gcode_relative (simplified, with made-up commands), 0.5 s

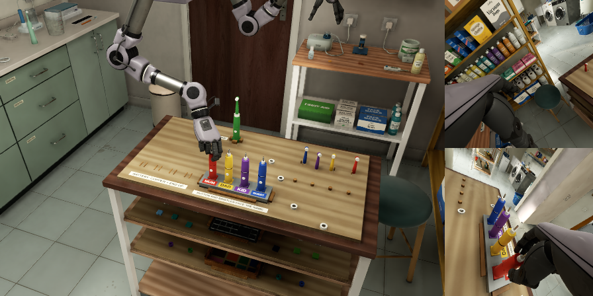R 265 -378 145, 0 0 -100, 74 -68 0, 33, tips 15 23 124, 23 70 125, 5 71 125, -11 40 66, -27 38 59. L 520 279 461, 0 0 -100, -100 0 0, 96, tips 15 12 123, 26 -105 124, 5 -106 125, -16 -106 122, -40 -102 103. Base. Camera 679 -1402 953, -28 77 -58, 94 35 0

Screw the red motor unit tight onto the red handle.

T1 G91 G1 X-0.8 Y-0.3 Z0.6 A-0.5 B0.2 C54.7 S32.4
